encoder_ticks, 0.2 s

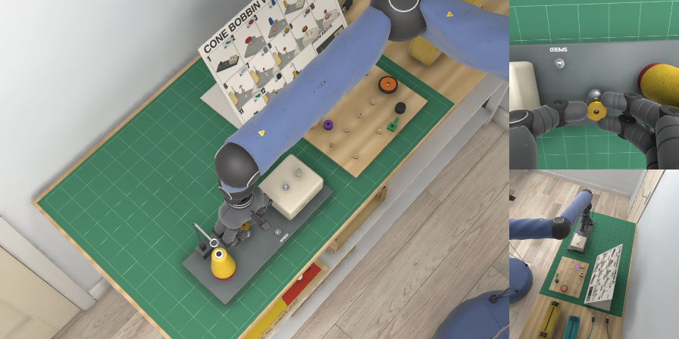R joints 96 13 -106 78 -76 7 97, 865 22 911, 1 0 -100, 52 85 1, 12, tips 0 -19 159, 15 17 160, -15 15 160. Torso joints 716. Base. Camera 603 507 2366, 18 -39 -90, -95 -30 -6
3135,2195,842,2936,1179,2133,3150,12,0,-19,159,15,17,160,-15,15,160,716,0,0,2048

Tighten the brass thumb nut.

3116,2194,870,2928,1156,2109,3418,0,0,-11,154,15,13,157,-15,9,157,721,0,0,2048
